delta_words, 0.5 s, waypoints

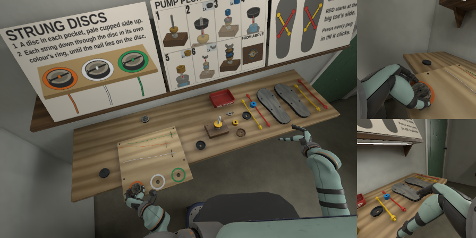R 465 696 359, -47 64 61, 79 -1 61, 81, tips 13 -10 103, 18 89 104, 3 90 105. L -228 791 141, -15 64 76, 98 0 19, 31, tips 13 -8 105, 13 -66 105, 5 -37 56. Base. Camera 802, -4 84 54, 100 4 0

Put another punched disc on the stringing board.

R right 0 tipaway 0t500500500i500500500m500500500 L right 0 tipaway 0 open 9t500504500i500491500m500501506 B500500500
